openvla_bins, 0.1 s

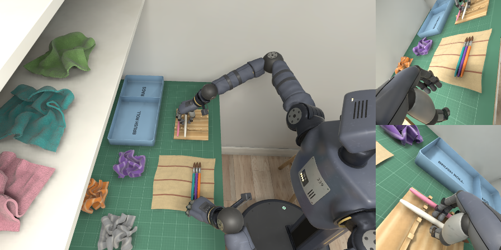R -9 -18 1336, 0 63 78, -100 -4 3, 16, tips 15 31 124, 24 63 125, 6 62 125, -10 41 66, -21 39 59. L 57 321 945, -1 63 78, 68 58 -46, 45, tips 15 -17 124, 21 -77 126, 4 -77 125, -12 -78 122, -28 -80 109. Base. Camera 1840, 0 -63 -78

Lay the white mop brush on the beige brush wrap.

128 128 128 128 128 128 44 128 128 128 128 128 128 128 128 128 128 128 128 128 128 128 128 128 128 128 128 128 119 128 128 128 128 128 128 128 128 128 128 128 128 128 128 128 128 128 128
